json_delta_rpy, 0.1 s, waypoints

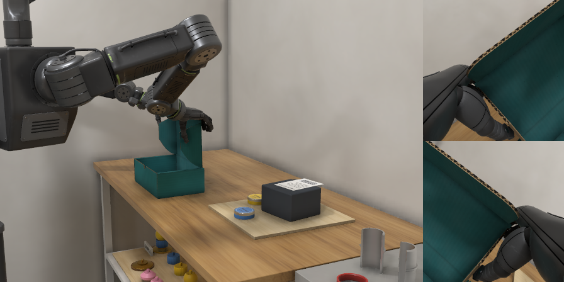R 571 -67 189, 40 12 -91, 91 -13 39, 65, tips 12 0 104, 18 76 105, 3 78 105, -11 78 102, -23 78 91. L 639 123 188, 23 -35 -91, -79 48 -39, 64, tips 12 0 104, 18 -78 106, 3 -77 105, -10 -77 102, -23 -77 91. Base. Camera -516 -1253 464, 69 70 -18, 72 -70 -1

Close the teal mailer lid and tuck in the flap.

{"right": {"position": {"x": -5.9, "y": 0.6, "z": 1.7}, "rotation": {"roll": -3.2, "pitch": -3.8, "yaw": 1.6}, "grip": 0.67, "thumb": {"thumb_x": 1.0, "thumb_y": 6.0, "thumb_z": 0.0}, "index": {"index_x": 0.0, "index_y": -6.1, "index_z": 0.5}, "middle": {"middle_x": 0.0, "middle_y": -5.0, "middle_z": 0.0}, "ring": {"ring_x": 0.0, "ring_y": -4.0, "ring_z": 0.0}, "little": {"little_x": 0.0, "little_y": -5.3, "little_z": 1.1}}, "left": {"position": {"x": -5.2, "y": 4.2, "z": 2.6}, "rotation": {"roll": -0.3, "pitch": -4.5, "yaw": -1.0}, "grip": 0.77, "thumb": {"thumb_x": 1.0, "thumb_y": -6.0, "thumb_z": 1.0}, "index": {"index_x": 0.0, "index_y": 0.0, "index_z": 1.0}, "middle": {"middle_x": 0.0, "middle_y": -2.8, "middle_z": 0.0}, "ring": {"ring_x": 0.0, "ring_y": 0.8, "ring_z": 0.0}, "little": {"little_x": -0.2, "little_y": 0.6, "little_z": 0.2}}, "base": {"forward": -0.1, "left": -0.8, "turn_left": 0.0}}
